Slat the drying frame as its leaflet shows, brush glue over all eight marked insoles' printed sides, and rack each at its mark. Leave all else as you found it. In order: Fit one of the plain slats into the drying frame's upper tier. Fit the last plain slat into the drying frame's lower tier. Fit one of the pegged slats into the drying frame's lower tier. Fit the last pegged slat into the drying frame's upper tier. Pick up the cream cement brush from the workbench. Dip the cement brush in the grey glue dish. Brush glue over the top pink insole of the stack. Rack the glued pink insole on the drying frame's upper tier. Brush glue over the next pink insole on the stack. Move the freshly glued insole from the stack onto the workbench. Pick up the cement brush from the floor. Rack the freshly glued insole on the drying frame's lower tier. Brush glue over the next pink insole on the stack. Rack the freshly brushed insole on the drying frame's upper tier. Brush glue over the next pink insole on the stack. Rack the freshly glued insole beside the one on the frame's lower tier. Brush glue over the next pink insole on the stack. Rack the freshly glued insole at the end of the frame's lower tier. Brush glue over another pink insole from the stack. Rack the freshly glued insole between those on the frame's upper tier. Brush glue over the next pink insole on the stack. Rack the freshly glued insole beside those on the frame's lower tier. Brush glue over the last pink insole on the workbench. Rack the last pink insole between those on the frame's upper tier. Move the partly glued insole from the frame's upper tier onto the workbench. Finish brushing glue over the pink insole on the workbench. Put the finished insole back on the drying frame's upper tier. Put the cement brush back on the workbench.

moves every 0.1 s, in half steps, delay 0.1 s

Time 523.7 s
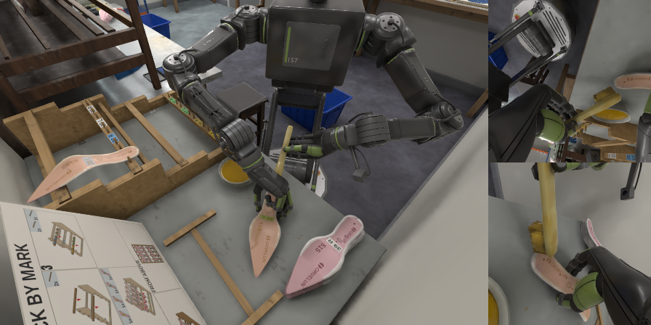C548 R513643334487592462597503476040t517520625i521575626m504575627r490540566l479539560e453586417 L530621372403516516478414454004t514461623i522443627m504441626r489444620l472435610e637608383

L508476521
hold
L500498503
hold
hold
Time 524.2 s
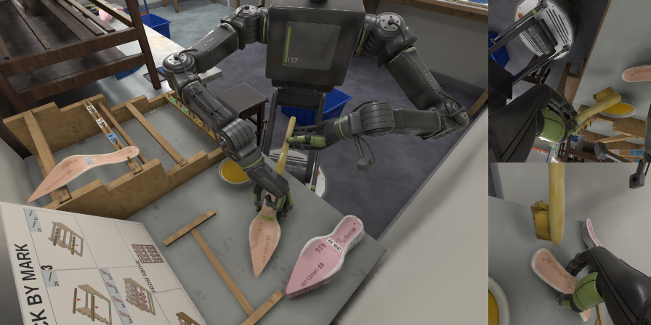C548 R513643334487592462597503476040t517520625i521575626m504575627r490540566l479539560e453586417 L531618374403516516478414454004t514461623i522443627m504441626r489444620l472435610e639607384

hold
L500498500498500499500
hold
L500498503
L498502499499500502500
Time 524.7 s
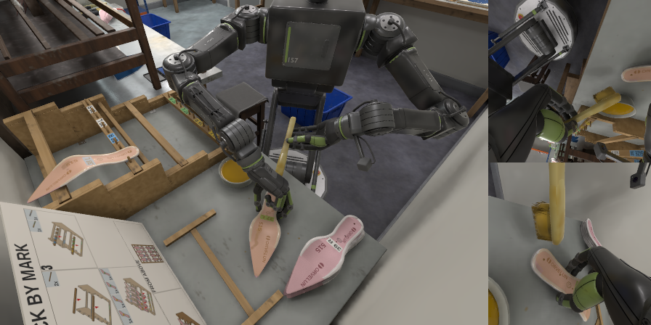C548 R513643334487592462597503476040t517520625i521575626m504575627r490540566l479539560e453586417 L531618374403517516478414455004t514461623i522443627m504441626r489444620l472435610e639607384

L491512486492500503500
L481526473485498505500
L475540462479498508500
L473542458479498508500
L480532462488498505500
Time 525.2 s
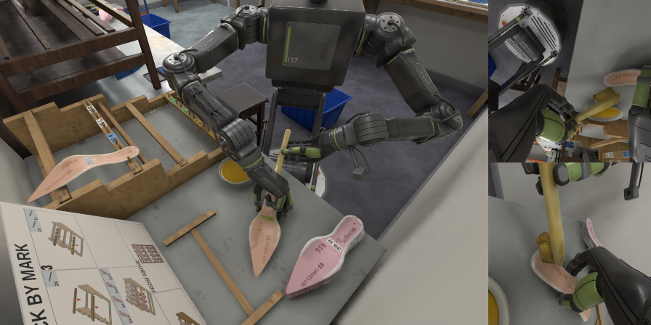C548 R513643334487592462597503476040t517520625i521575626m504575627r490540566l479539560e453586417 L526626366402513513483407467004t514461623i522443627m504441626r489444620l472435610e635611384

L488526474495498503500
L497524497
L504520514
L507510522
L509502524
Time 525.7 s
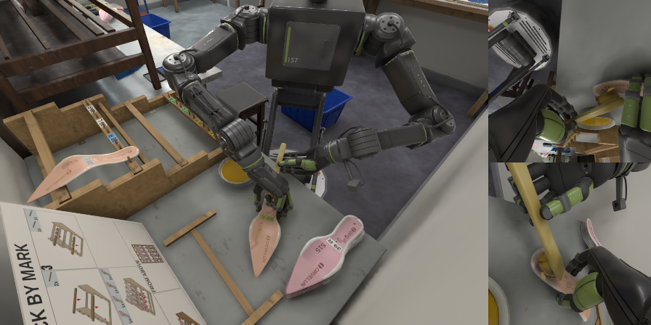C548 R513643334487592462597503476040t517520625i521575626m504575627r490540566l479539560e453586417 L525632365402512512485406469004t513461623i522444626m504441626r488442621l472435610e635613386

L507498522
L504498517
L499498502
L496498486
L494498479
